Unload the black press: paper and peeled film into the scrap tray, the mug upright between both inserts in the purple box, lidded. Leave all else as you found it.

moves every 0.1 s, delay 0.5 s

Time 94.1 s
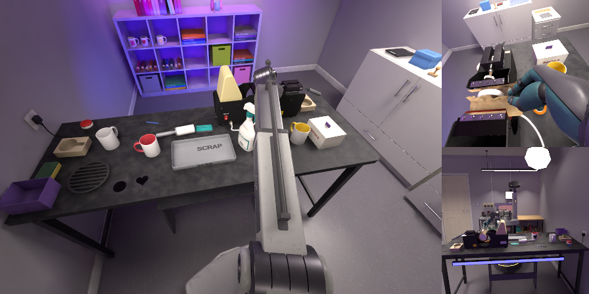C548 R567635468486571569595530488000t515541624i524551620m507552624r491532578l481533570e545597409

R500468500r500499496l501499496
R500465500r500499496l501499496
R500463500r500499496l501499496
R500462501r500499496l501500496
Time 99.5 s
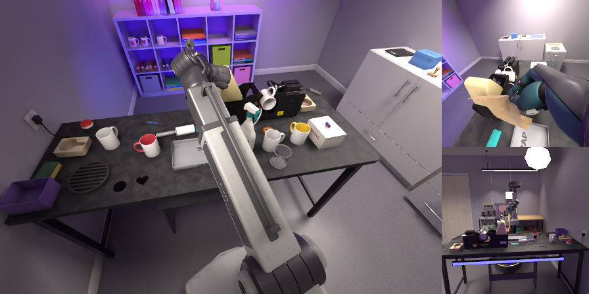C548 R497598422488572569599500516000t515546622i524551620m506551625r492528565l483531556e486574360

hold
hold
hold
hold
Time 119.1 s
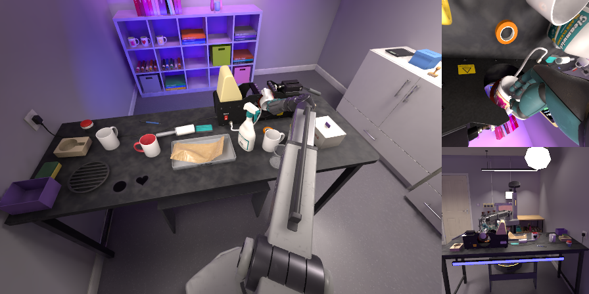C548 R575648465495515599429569486014t513537620i524566623m506566623r492532579l482532570e585619397

Rt501500500m500495500
Ri500499500m500495500
Rt501501500i500500501m500495500
Rm500495500
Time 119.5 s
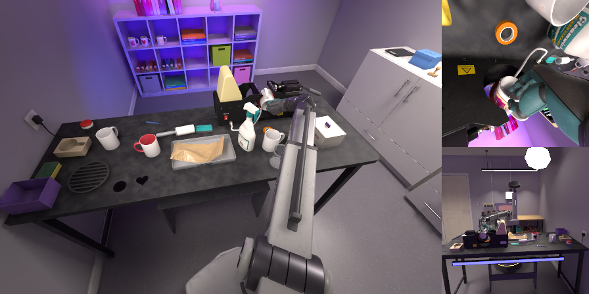C548 R575649465495515599429569486015t514532622i524562623m506563623r492532579l482532570e585619397

Ri500499500m500495500
Ri500496499m500494500
Ri500495499m500494500
Ri500495499
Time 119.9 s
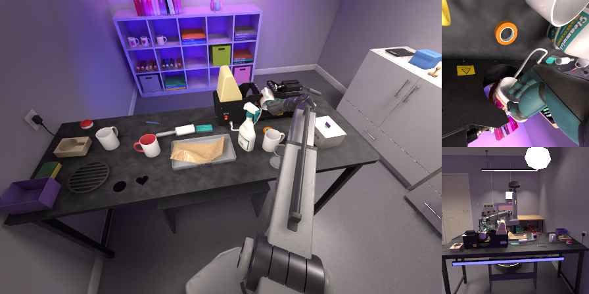C548 R575649465495515599429569486013t514530622i524559622m506557623r492532579l482532570e585619396

Ri500496499
Ri500495499
Ri500495499
Rt501514496i498495498m499494497r500499498l500500499
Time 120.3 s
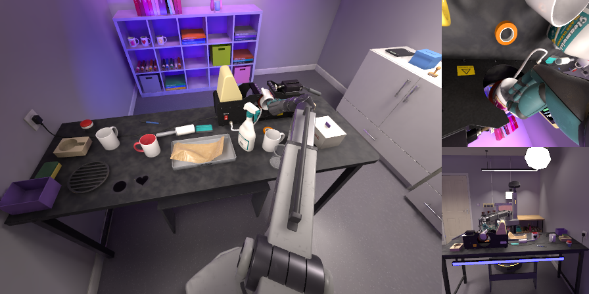C548 R575649465495515599429569486008t515531622i524557622m507551623r492532579l482532570e585619396

Rt503529488i496489496m498487492r500499496l501499497
Rt506540478i495484492m497481487l501499496
Ri496485492r500499496l502499496
Rt505536478i496485492m497482487r500499496l502500496
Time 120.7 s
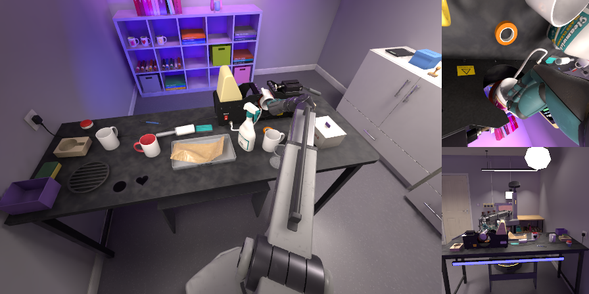C548 R575649465495515599429569486003t515531622i524551620m507547623r492532579l482532570e585619396

Rt505536478r500499496l502500496
Ri495484491r500499496l501499496
Rt505536478r500499496l500499496
Rr500499496l500499496
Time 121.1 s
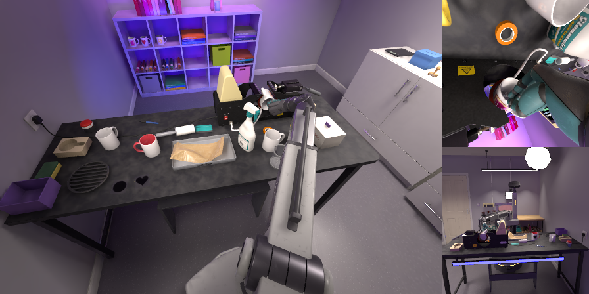C548 R575649465495515599429569486000t516538621i522547619m506545622r492531575l482531567e585619396

Rr500499496
Rt505537477i494483491m497484489r500499496l500501498
Rr500500496
Rl500501499
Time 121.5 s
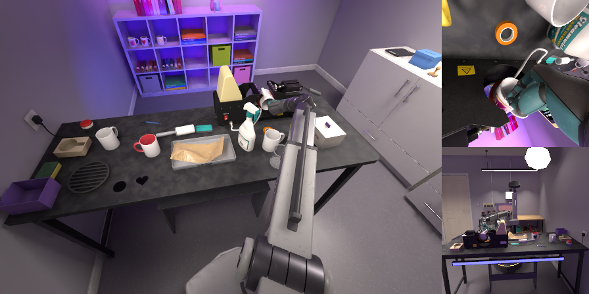C548 R575649465495515599429569486000t517539621i523548619m506543621r492529571l484530561e585619396

Rm498487490r500500497
Rr500500497
hold
hold
hold
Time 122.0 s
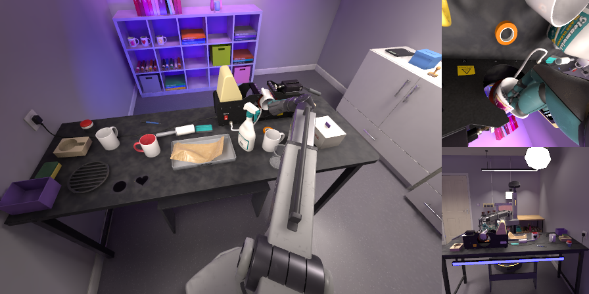C548 R575649465495515599429569486000t517540621i523548619m505541620r492529565l483531557e585619396

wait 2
R495503498
R491506496
R489507495
R488507495
R487508494
R486509494499500500500
R486508494
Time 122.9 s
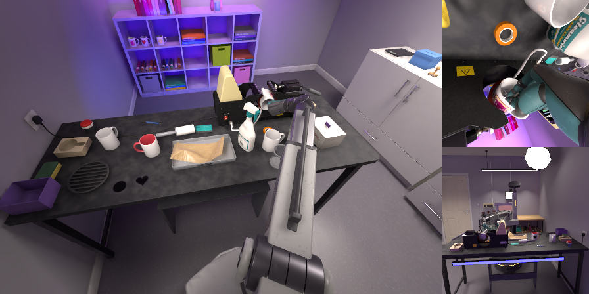C548 R574650464495515599429569486000t518540621i523548619m505540619r492529564l483531557e584620395

R486507494m499497498
R487507493i494483491
R490506494t507530480
R491506494t507530480
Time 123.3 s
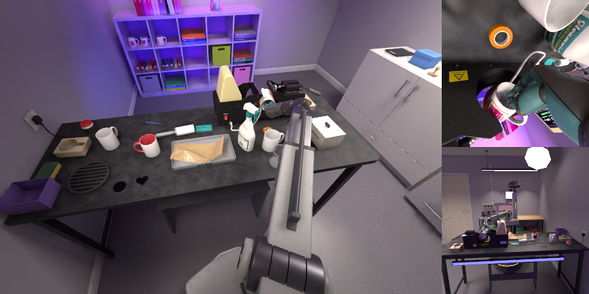C548 R570652462496515599429569487000t517539621i523548619m504533614r492529564l483531557e580622393

R490506494
R490505494t502499501i499500500m502515508r499501499l501500501
R492502493i500502501m502516508r499501503l501500505
R497496487t502500500i499500500m502514506r499501506l500500507
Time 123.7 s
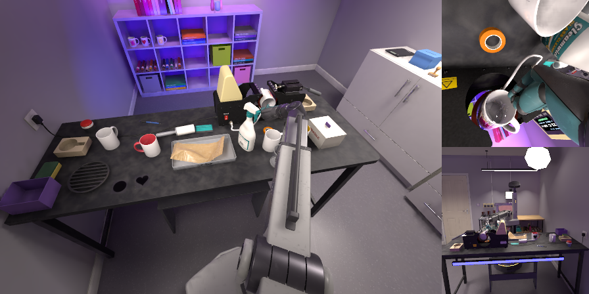C548 R565655459495515599429569486000t514546619i523548619m504532614r492529564l483531557e576624390

R502489481t502515492i496490496m501505502r500500498l501500501
R506483478t502515491i496489495m500503502r500500496l501500496
R508483479t500505496i499493497m500507504r500500496l501500496
R506490487t500495501i501497499m501511507r500500496l500500496
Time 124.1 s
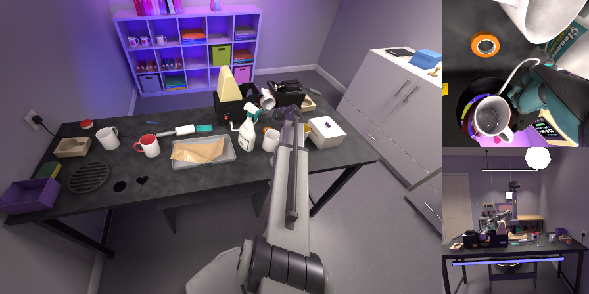C548 R561657456495515599429569486000t515547619i524551620m505536615r492529565l483531557e573626386

Rt499492502i501499500m499512507l500500499
R499500501t499493502r500500499l501500503
Rm499511506r500500503l501500506
Rt499494502i500499500l500500503
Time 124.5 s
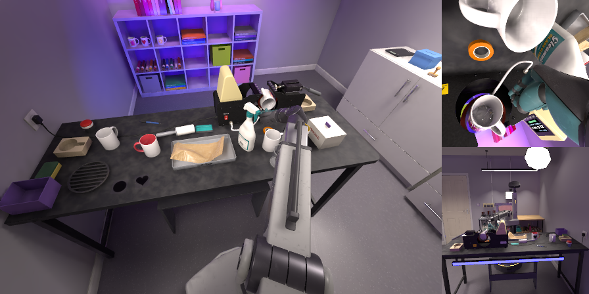C548 R563651447495515599429569486000t515549618i524553621m505537615r492529565l483531557e574620378

Rt499488502i501505501m499514505r499500503l500500502
Rt498477503i502517503m498525506r499500503l500501508
Rt498472502i501523503m498530504r499502510l500501507
Rm500519500
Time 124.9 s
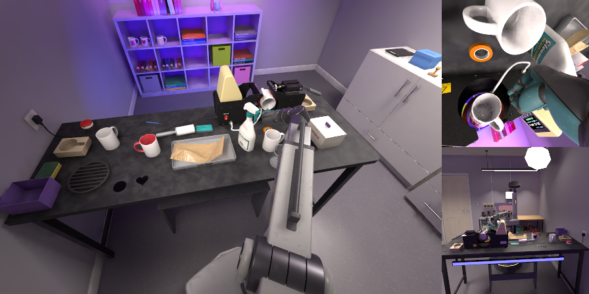C548 R564650445495515599429569486000t516546619i525553621m505542618r492529565l483531558e574620376

R500500501t500489500i499513500m501513499r500502506l500500505
Ri498507499m502506499l500501506
Rt500499500i498503499
Ri498499499m501501500l500501502
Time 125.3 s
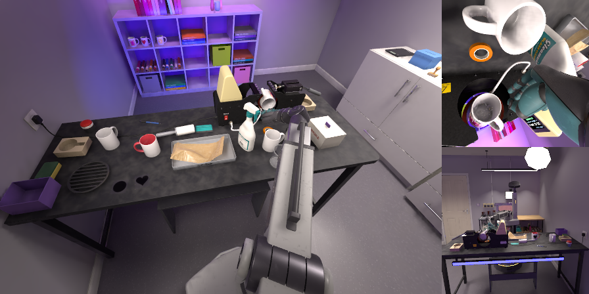C548 R564650445495515599429569486025t515526621i527568624m503566624r492529572l483531564e574620377

Rt500501500m501500500
hold
Rm501500500l500500501
hold
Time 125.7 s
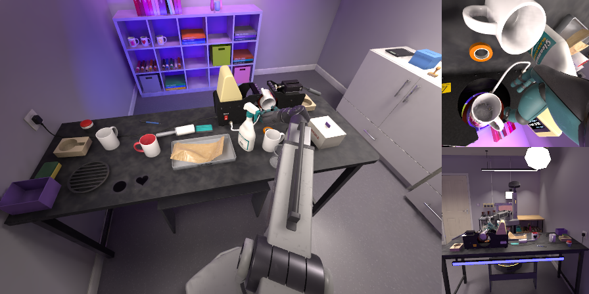C548 R564650445495515599429569486049t515516621i525580623m505578623r491532578l482532570e574620377

hold
R500501502501501500500
R504503505504504500500
R507505509508508499500
R509506512511510499500
R509506512511511499500
R508505513509509499500
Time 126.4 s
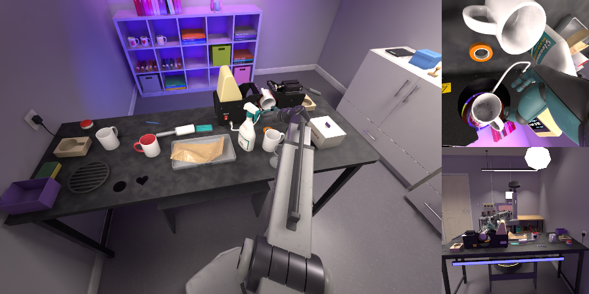C548 R564650446496515599429569487047t514517621i524578623m506578623r492532579l482532570e574620377

R507504514506506499500
R506502517
R503500517
R501500511500501500500
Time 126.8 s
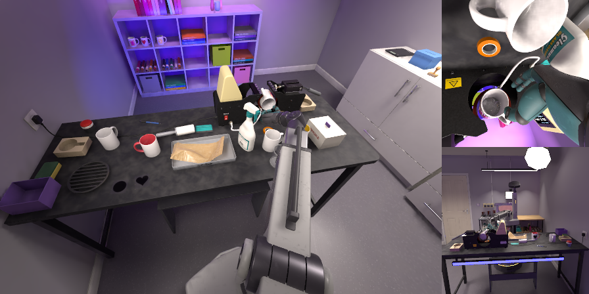C548 R568652450509501600430571506047t515517621i524578623m506578623r492532579l482532570e572627375

R500500504
hold
hold
R501499507
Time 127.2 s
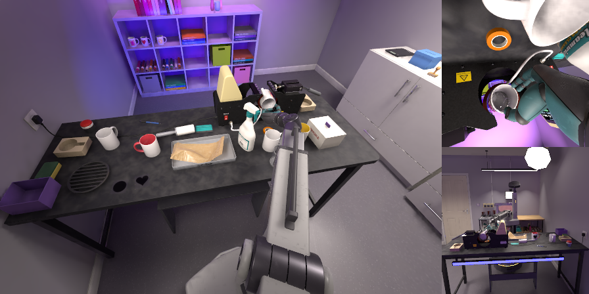C548 R571652457514495599431571513047t515517621i524578623m506578623r492532579l482532570e572629380

R502499514
R502499517
R502499516
R503498514
R503498511
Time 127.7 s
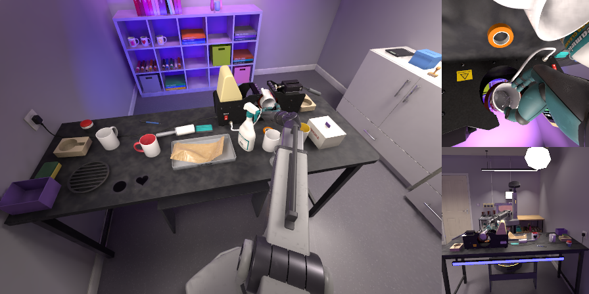C548 R571652458515495599431571514047t515517621i524578623m506578623r492532579l482532570e572629382

R502498507
hold
hold
hold
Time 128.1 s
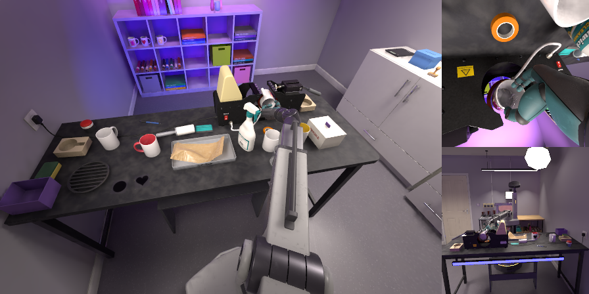C548 R572652464515495599431571514047t515517621i524578623m506578623r492532579l482532570e573629388

Rt500502500i500497500m500497500
Rt500504500i500495500m500495500
Ri500495500
Ri500495500m500495500
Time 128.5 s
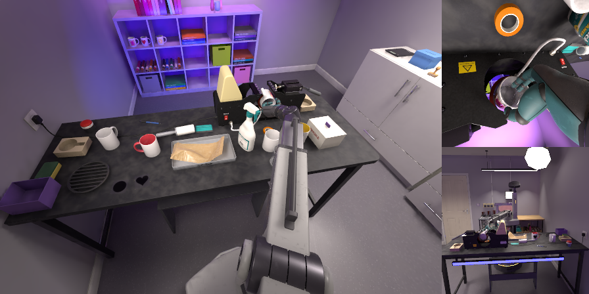C548 R573651466515495599431571514047t515517621i524578623m506578623r492532579l482532570e574628390

Rt500503500i500496500m500495500
Ri500496500m500495500
Rt500503500i500496500m500495500
Rt500504500i500496500m500495500
Ri500496500m500495500
Rt500505500i500495500m500495500
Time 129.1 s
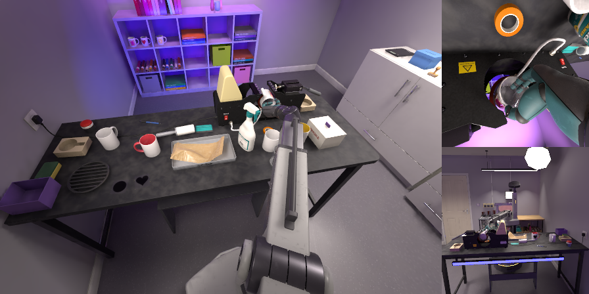C548 R573651466515495599431571514037t515520622i524572623m506572623r492532579l482532570e574629390

Ri500495500m500495500
Rt501506500i500495499m500495500
Rt501506500i500495499m500495500
Rt501507500m500495500
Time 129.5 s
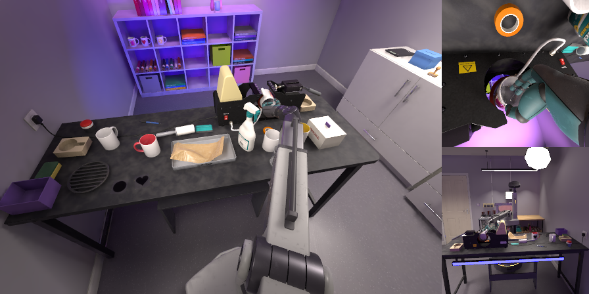C548 R573651466515495599431571514029t515522622i524567623m506566623r492532579l482532570e574629390

Rt501508499i500499500m500495500
Rt501503499m500495500
Rm500495500
Ri500498500m500495500
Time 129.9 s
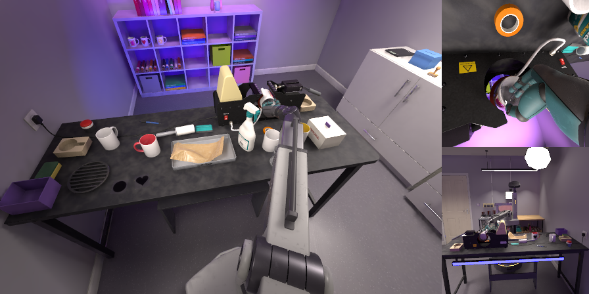C548 R573651466515495599431571514021t514524622i524561622m506560623r492532579l482532570e574628390

Rm500495500
Rt500501500i500496499m500496500
Ri500495499
Ri500495499
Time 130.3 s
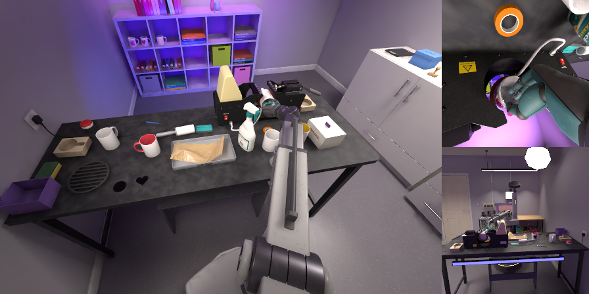C548 R573651466515495599431571514015t515527622i524559622m506554623r492532579l482532570e574629390

Ri500496499
Ri500495499
Rt501511498i499497499m500496498
Rt503527490i497490496m499489493r500499496l501500497
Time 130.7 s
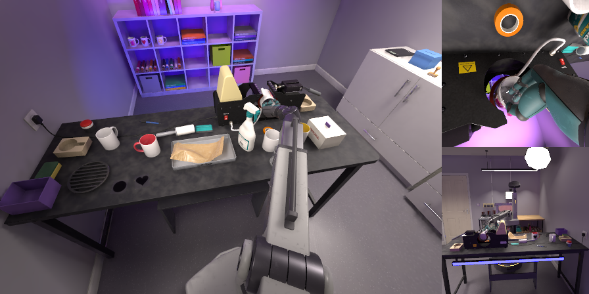C548 R573651466515495599431571514011t515526622i524556622m506548623r492532579l482532570e574629390

Rt505540481i495485493m497482489l501499496
Rt506542477i495484491m497484489r500499496l502499496
Rm498487491r500499496l502499496
Rt506540477i496489493r500499496l502500496
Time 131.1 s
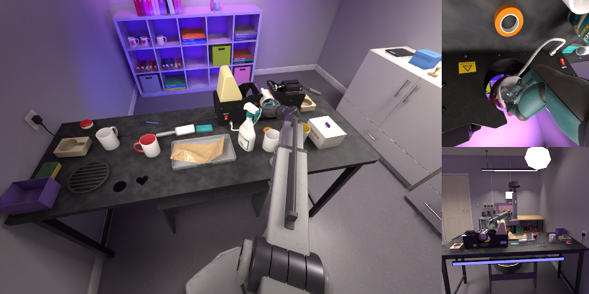C548 R573651466515495599431571514006t515527622i524550620m506547623r492532579l482532570e574629390

Rr500499496l501499496
Rt506540477i496488493r500499496l501499496
R497503501t506541477r500499496
Rr500499496l500500498
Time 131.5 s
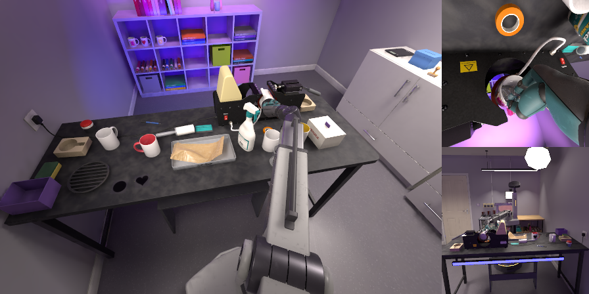C548 R573650467515495599431571514000t515533621i521543617m505540619r492531574l483531566e574628390

Rr500499496
Rr500499496l500501499
Rt506541476r500500496l500501499
R497503500l500501499
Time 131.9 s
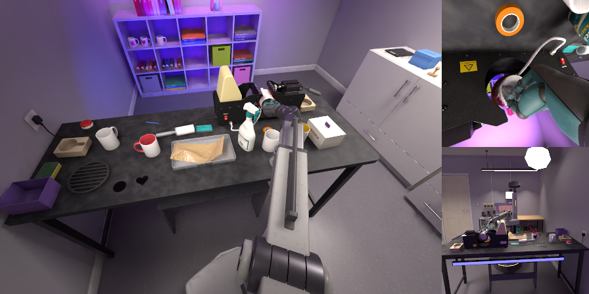C548 R573650467516495599431571515000t515533622i522543617m505541620r492529570l484530560e574628390

R496503498r500500497l500501499
R495504495r500500497
R493505494
R490506495
R488507497
R487508496
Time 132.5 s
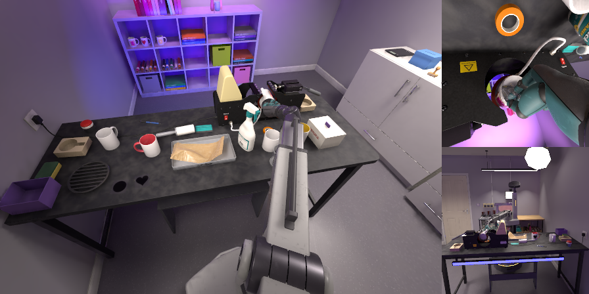C548 R573651466516495599431571515000t515533622i522543617m505541620r492528565l483531557e574628389

R486508494t506544475
R488506494
R489505494
R490505494
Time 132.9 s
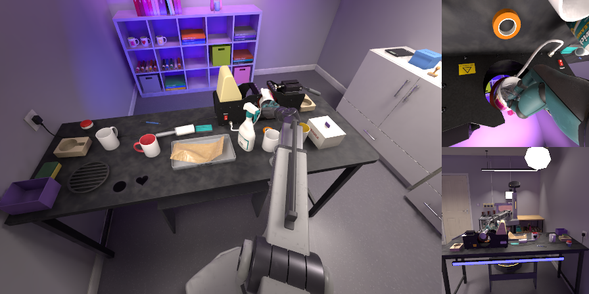C548 R571651464516494599431571515000t515531622i521542616m505539619r492528564l483531556e572629387

R491504495t505539478i496490494m498491493
R491503495t504534483i497492495m499493495l501500500
R493501494t502526489i498495498m499497498r500500498l501500499
R496498491t502522491i499497498m500498499l501500500
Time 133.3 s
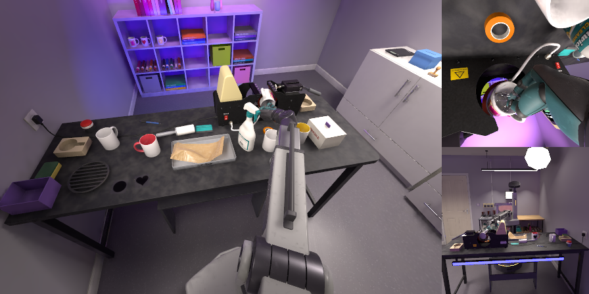C548 R567654462515495599431571514000t515533622i521543617m505539619r492528564l483531556e569631385

R501490486
R506483481i499495498
R508480480l500500501
R507483484t502523490m500497498
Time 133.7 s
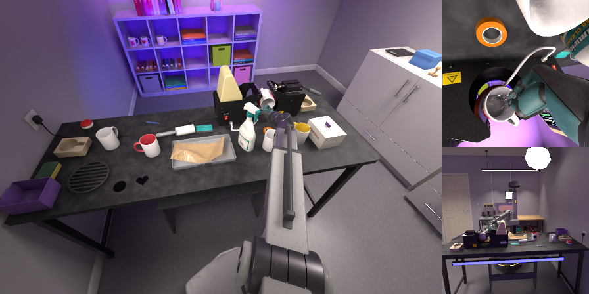C548 R564655459515495599431571514000t516535622i522545618m505540619r492528564l483531556e566632382

R504491491t502527487i498492496m500495497
Rt502525489i498493497m500496498
Rt501521491i499494497m500497498
hold
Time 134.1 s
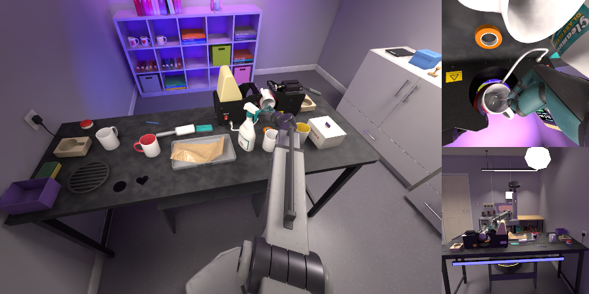C548 R566649451515495599431571514000t516535623i522545618m505540619r493528563l483531556e567626375

hold
Rt501521491
hold
hold
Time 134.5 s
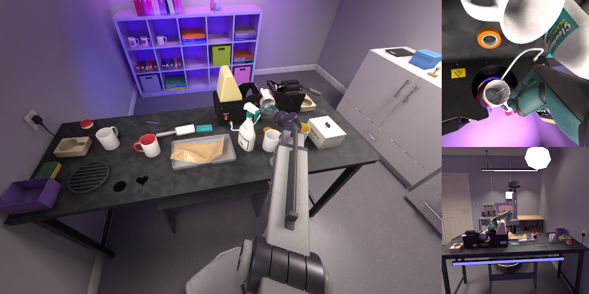C548 R567646449515495599431571514000t516535623i520546618m505541620r493528563l483531556e568624372

R497487504501498494500
R494473507502495487500
R492461510503493480500
R489452512504493476500t502525488i498492496m500495497l501500501
R485447512504493474500t501523490i499493497m500496498
R483447510503493473500t501521491m500497498
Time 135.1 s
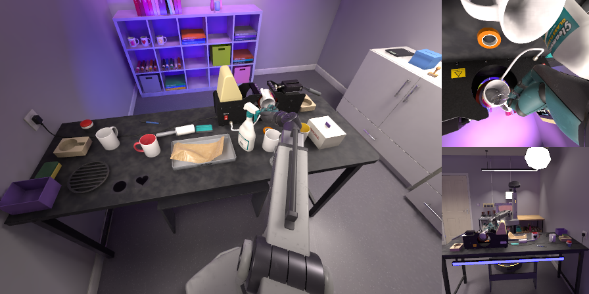C548 R566646449515495599431571514000t517535623i521546618m505541619r493528563l483531556e568623373

R479450507502492472500t501523490m500496498
R475454504502492472500t501521491
R470460499502493473500t501524488i497492496m499495496
R466466495501493473500t501523489i497493496m500496497
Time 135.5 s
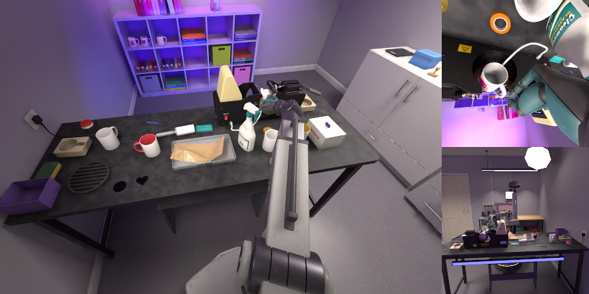C548 R562627453502488599455588512000t516536622i521546618m505541620r493528563l483531556e563606377

R463474490500492473500t501522490i497493497
R461482486499491473500t501526487i497491495m499494496
R461490482498491473500t503529485i498488494m499492495
R462497481497492474500t503533482i496487493m499490494
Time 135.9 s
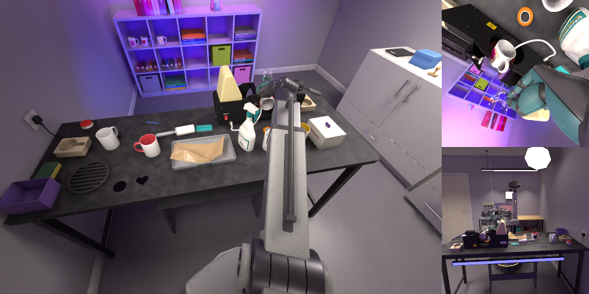C548 R552606456485488598493599511000t517536622i523546618m505541620r493528563l483531556e552588378

R463504480496492474500t503536479i494486492m498488492
R465509480495492473500t504539476i494484491m498487491
R469513480494492473500
R473517481493492474500
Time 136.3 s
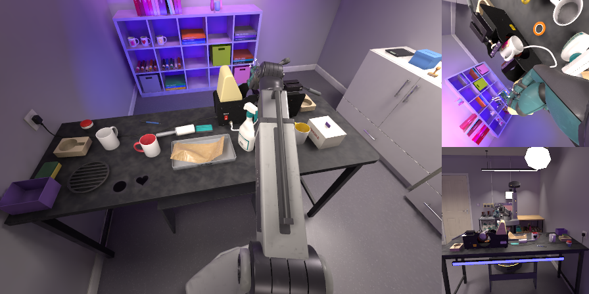C548 R536596450470498595532594512000t517536622i523547618m505541619r493528563l483531556e536580373

R476521482493492475500
R479523483492492474500
R482525483491493474500
R484526484490494474500
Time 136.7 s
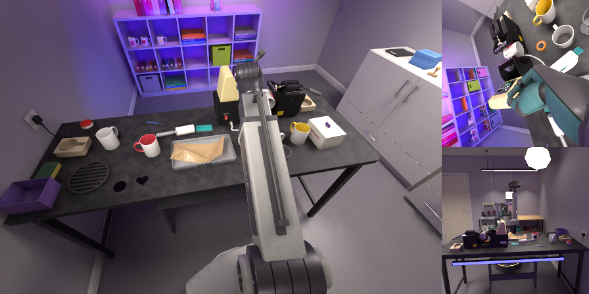C548 R520599441462518591565575512000t518537622i523547619m505540619r493528563l483531556e520580366

R485527484490494474500
R486527485490494475500
R487527485489494475500
R487528485488494475500m499494496
